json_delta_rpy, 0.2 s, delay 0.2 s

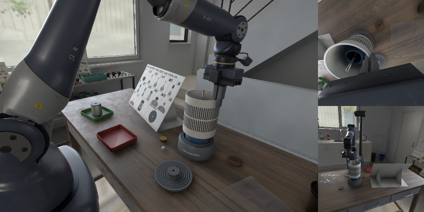R 578 -116 237, -1 -1 -100, -10 -100 1, 4. Base. Camera 104 -372 438, 59 70 -40, 77 -64 3

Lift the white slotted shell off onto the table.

{"arm": {"position": {"x": -0.4, "y": 0.5, "z": 35.7}, "grip": 0.00}}
